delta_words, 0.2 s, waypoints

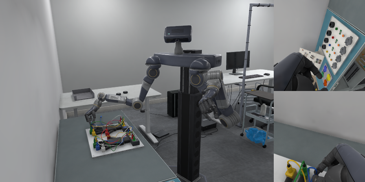R -377 616 1420, 17 86 -48, -94 -1 -34, 0, tips 15 37 124, 17 52 126, 6 43 65, -9 41 58, -21 41 52. L 349 377 895, 23 77 -60, 93 0 36, 11, tips 15 -28 124, 15 -66 126, 6 -43 74, -10 -40 66, -22 -39 60. Base. Camera 1451, -1 25 97, 100 4 0

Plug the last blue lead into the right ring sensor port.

R right 4 down 11 tipaway 1 tipright 1t502523491i504477490m500501498r499501499l500500500 L left 1 tipaway 0 open 1t500499500i500500500m500500500r500500500l501500499 B500500500
